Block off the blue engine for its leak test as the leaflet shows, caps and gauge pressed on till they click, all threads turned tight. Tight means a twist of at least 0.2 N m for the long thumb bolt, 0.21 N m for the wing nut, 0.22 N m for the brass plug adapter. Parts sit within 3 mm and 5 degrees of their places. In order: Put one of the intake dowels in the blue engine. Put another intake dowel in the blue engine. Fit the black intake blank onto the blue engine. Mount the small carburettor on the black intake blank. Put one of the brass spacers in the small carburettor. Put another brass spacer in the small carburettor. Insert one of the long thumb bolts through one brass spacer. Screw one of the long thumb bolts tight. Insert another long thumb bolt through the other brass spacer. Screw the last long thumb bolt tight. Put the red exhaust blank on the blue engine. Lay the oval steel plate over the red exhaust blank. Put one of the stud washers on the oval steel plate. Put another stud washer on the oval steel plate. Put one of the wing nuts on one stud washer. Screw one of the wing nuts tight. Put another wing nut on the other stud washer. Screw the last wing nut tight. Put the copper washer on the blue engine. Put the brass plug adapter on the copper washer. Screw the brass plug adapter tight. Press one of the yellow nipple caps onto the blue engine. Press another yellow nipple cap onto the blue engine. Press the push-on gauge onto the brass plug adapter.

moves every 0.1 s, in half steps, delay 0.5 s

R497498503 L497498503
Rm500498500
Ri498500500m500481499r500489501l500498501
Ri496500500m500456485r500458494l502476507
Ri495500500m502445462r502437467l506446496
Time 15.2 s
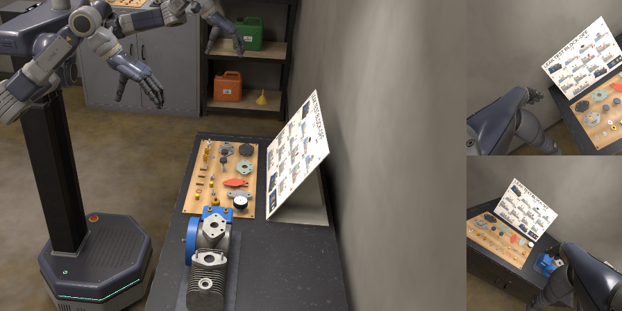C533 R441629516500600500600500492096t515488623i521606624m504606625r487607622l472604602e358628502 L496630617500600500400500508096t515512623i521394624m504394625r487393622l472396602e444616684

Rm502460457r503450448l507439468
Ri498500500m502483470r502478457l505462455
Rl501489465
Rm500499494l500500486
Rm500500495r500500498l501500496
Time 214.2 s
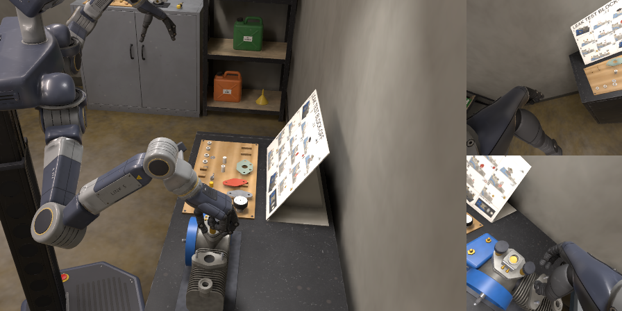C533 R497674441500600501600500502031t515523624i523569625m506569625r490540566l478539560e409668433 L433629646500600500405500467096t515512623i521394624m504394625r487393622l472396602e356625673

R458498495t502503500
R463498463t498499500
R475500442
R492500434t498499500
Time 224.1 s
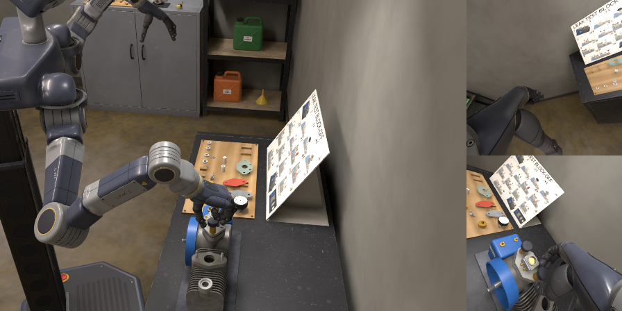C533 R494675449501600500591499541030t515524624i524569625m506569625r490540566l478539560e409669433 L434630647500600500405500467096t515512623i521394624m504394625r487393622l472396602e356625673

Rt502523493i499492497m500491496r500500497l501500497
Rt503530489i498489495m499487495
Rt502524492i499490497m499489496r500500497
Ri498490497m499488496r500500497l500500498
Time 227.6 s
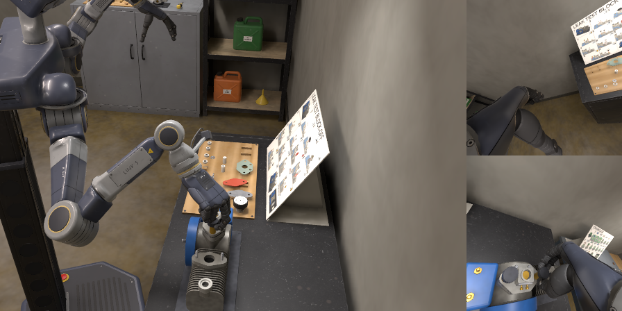C533 R495675449501600500583499444016t512531624i524560625m506565626r490543556l478542551e414669434 L434630647500600500405500467096t515512623i521394624m504394625r487393622l472396602e356625673

Rt486482506i501505501m500505501
Rt487482504i501506500m500505500
Rt490485502i500506500m500504499
Rt494488499i500510500m500508499r500499504l500498503
Rt499493500i499509500l500499503
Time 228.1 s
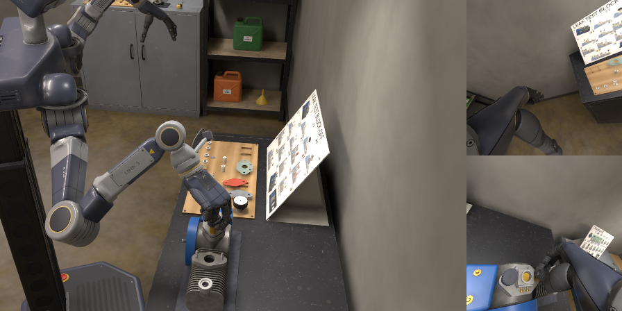C533 R496676449501600500583499444000t527547619i523557624m506562625r490543556l478542551e415669434 L434630647499600500406500467096t515512623i521394624m504394625r487393622l472396602e356626673

Rt501496501m501502500r500498507l501498505
Ri500502501l501500503
Rr500500503l500500503
Rm500499500r500500502l500500502
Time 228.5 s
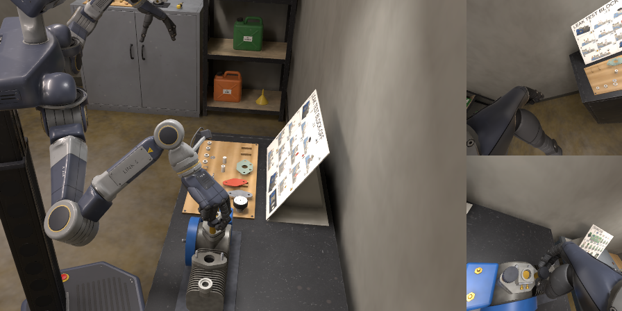C533 R494675449501600499583499444024t514528624i525565625m506569626r490543556l478542551e414669434 L433630647500600500405500467096t515512623i521394624m504394625r487393622l472396602e356626673

Ri500499500r500500502
Rl500500501
Rr500500502l500500501
hold
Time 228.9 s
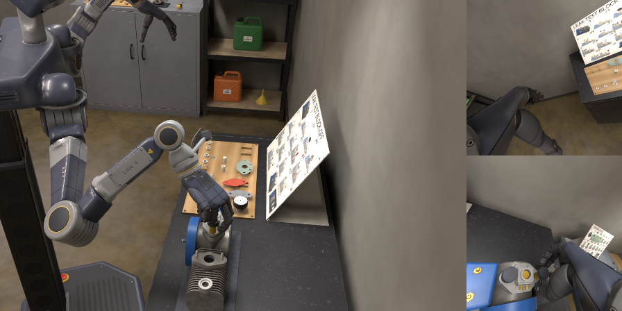C533 R495675449501600500583499444038t514521625i524573625m506573625r490540563l478540556e414669434 L434630647500600500405500467096t515512623i521394624m504394625r487393622l472396602e356626673

R498498498500502500500
R497496497500500502500
R497494497500472502500l501499501
R496496499500434500500
R496500499500414500500
R498500498500408500500e472502494
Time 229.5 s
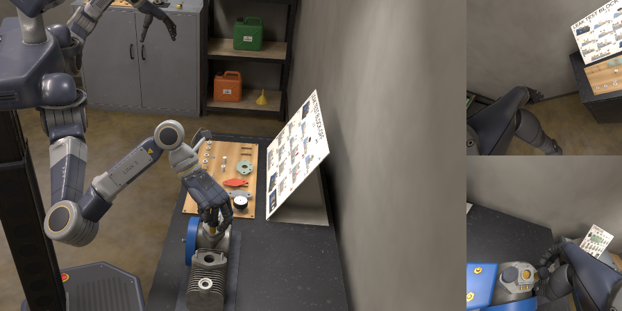C533 R495675449501600500583499444037t515521625i524572626m506573625r490541566l478540558e415669434 L434630647500600500405500467096t515512623i521394624m504394625r487393622l472396602e356626673

R498498498502408498500
R498496498502412498500
R498498500500440498500
R498498500500476498500
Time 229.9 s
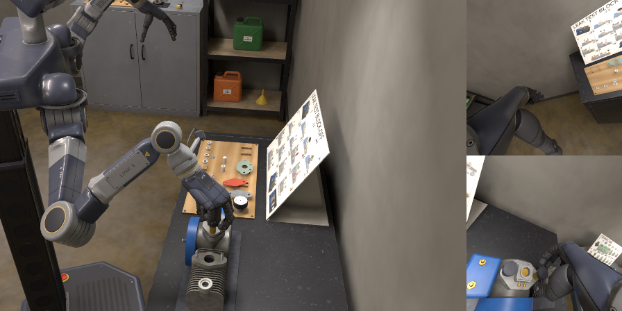C533 R494675449500600500593500464037t515521625i524572626m506573625r490541566l479539559e411669434 L434630647500600500405500467096t515512623i521394624m504394625r487393622l472396602e356626673

hold
R496498501500500500500
Rt500504500i500497500m500497500
R498500500t500507500i500494500m500495500
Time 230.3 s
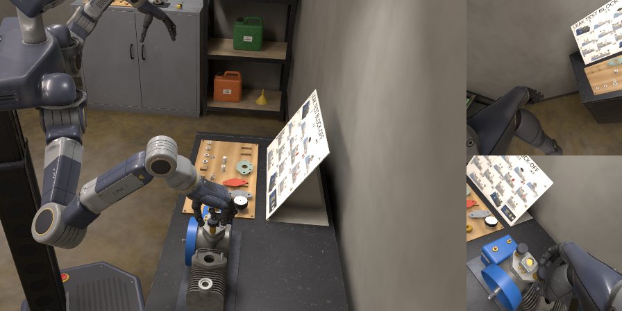C533 R494675449500600500595500530037t515521625i524572626m506573625r490541566l479539559e409669433 L434630647500600500405500467096t515512623i521394624m504394625r487393622l472396602e356626673

Ri500494500m500495500
Rt500506500i500494500m500495500
Rt500506500i500494500m500495500
Rt500501500i500494500m500495500
